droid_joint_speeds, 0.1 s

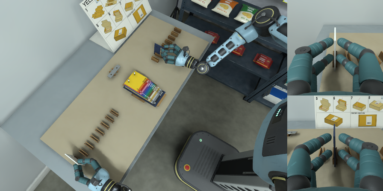R joints 74 45 -124 95 -36 -66 -135, 619 -238 921, 100 -1 -9, -2 -100 0, 12, tips 19 -14 131, 19 14 131, -19 14 131, -19 -14 131. L joints 73 64 -124 79 -66 -46 -105, 623 439 921, 100 -1 -9, -1 -100 0, 6, tips 19 11 131, 19 -11 131, -19 -11 131, -19 10 131. Torso joints 738. Base. Camera 386 323 1674, 23 -34 -91, -84 -54 -1

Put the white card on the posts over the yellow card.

[0.00, 0.00, 0.00, 0.00, 0.00, 0.00, 0.00, 0.90, 0.000, 0.000, 0.000, 0.000, 0.000, 0.000, 0.000, 0.000, 0.000, 0.000, 0.000, 0.000, 0.00, 0.00, 0.00, 0.00, 0.00, 0.00, 0.00, 1.00, 0.000, -0.009, 0.000, 0.000, 0.012, 0.000, 0.000, 0.013, 0.000, 0.000, -0.014, 0.000, 0.000, 0.000, 0.000, 0.00]
